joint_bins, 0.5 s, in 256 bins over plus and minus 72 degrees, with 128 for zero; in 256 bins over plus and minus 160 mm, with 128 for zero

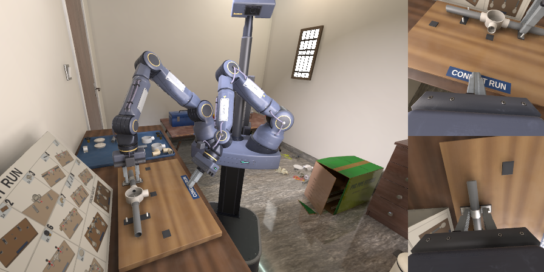R joints 38 34 21 97 -41 50 -30, 453 -382 43, 0 1 -100, -59 81 0, 29. L joints -81 73 -47 115 -39 -32 64, 415 -150 35, 50 -46 -73, -67 -74 1, 0. Torso joints 533. Base. Camera 1002 16 478, -91 -19 -36, -22 98 4

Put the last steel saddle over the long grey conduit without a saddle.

140 115 132 125 138 138 124 89 128 128 128 128 128 128 128 1 128 128 128 128
